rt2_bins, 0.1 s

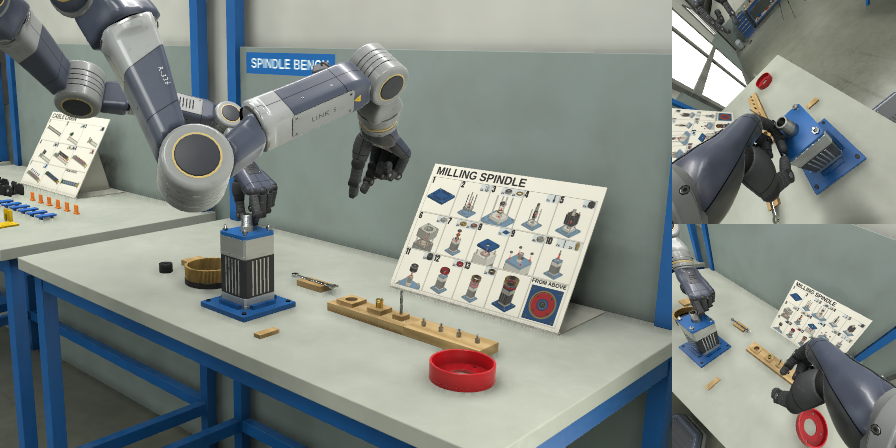R 465 -350 1152, -8 33 -94, 96 26 1, 12, tips 15 28 125, 15 66 125, 6 44 74, -10 40 66, -21 39 60. L 543 31 1010, 0 0 -100, 12 99 0, 0, tips 18 -36 106, 21 -56 108, 6 -45 64, -10 -43 57, -22 -42 51. Base. Camera -478 -1222 1382, 70 68 -22, 70 -71 1

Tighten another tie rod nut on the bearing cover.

0 128 128 128 128 128 128 226 128 128 128 128 128 128 128 128 128 128 128 128 128 128 128 128 128 129 129 127 131 246 128 129 128 128 127 128 128 128 128 128 128 128 128 128 128 128 128 128
